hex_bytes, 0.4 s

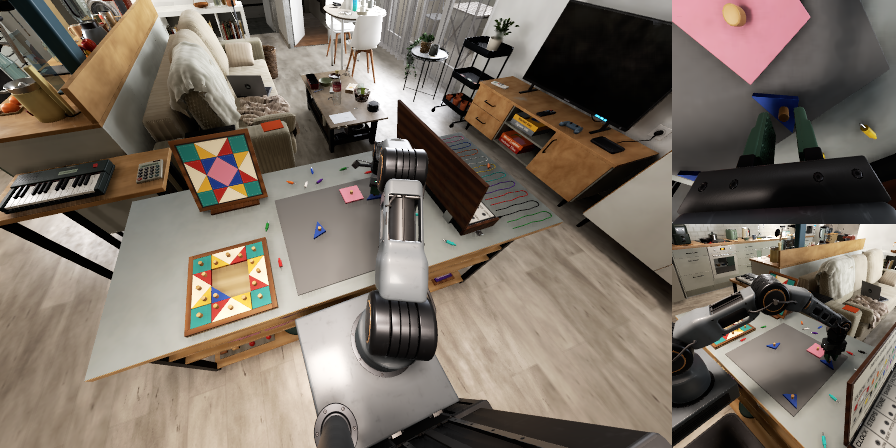R 169 684 681, -1 100 1, 26 0 97, 26. Base. Camera 736, 0 81 59, 100 0 0

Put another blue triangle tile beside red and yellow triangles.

8067F4903800800800BA0800800800
